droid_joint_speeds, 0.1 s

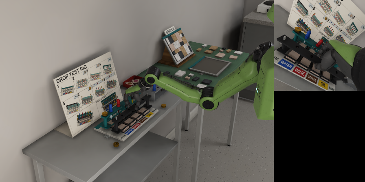R joints 34 15 80 -81 20, 650 -305 83, 0 0 -100, 91 -42 0, 23, tips 16 27 124, 23 65 125, 6 64 125, -10 43 56. Torso joints 767. Base. Camera 427 1174 972, 12 -87 -47, -99 -13 0

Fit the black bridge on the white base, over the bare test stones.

[0.00, 0.00, 0.00, 0.00, 0.00, 0.83, -0.024, -0.173, 0.048, 0.013, 0.099, 0.027, 0.007, 0.077, 0.034, 0.000, 0.000, 0.000, 0.000, 0.000, 0.000, 0.00]
